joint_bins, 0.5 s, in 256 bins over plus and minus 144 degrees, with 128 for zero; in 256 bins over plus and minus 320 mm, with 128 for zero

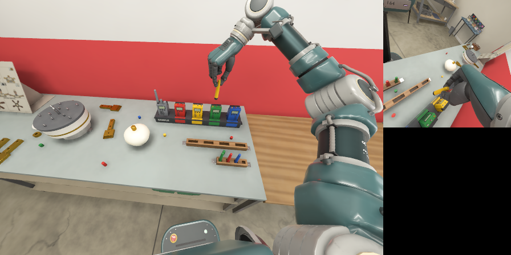R joints 93 46 -67 75 122 -101 -62, 540 -182 1121, -1 0 -100, -20 98 1, 0, tips 15 35 124, 16 55 126, 6 45 63, -10 43 56, -22 42 51. Torso joints 664. Base. Head -9 50. Camera 130 -16 1381, 63 -10 -77, -16 -99 0

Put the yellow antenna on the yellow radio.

127 115 124 110 121 138 128 0 128 128 128 128 128 128 128 128 128 128 128 128 128 128 128 127 128 128 128 128 128
